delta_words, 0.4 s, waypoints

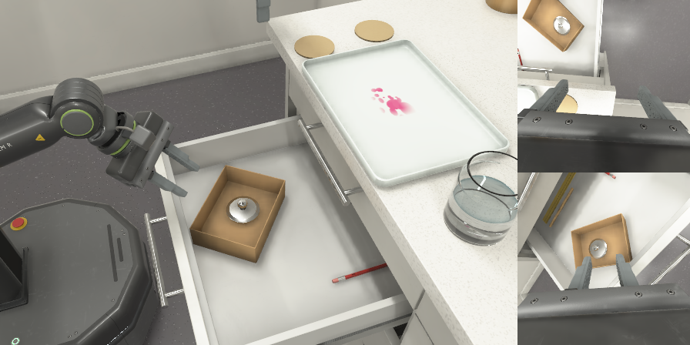R -142 591 525, 59 80 7, -39 36 -85, 37. L -24 408 778, 0 100 0, -31 0 95, 110. Camera 761, -2 74 67, 100 3 0

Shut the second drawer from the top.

R left 64 down 1 near 51 tipaway 20 cw 17 L right 0
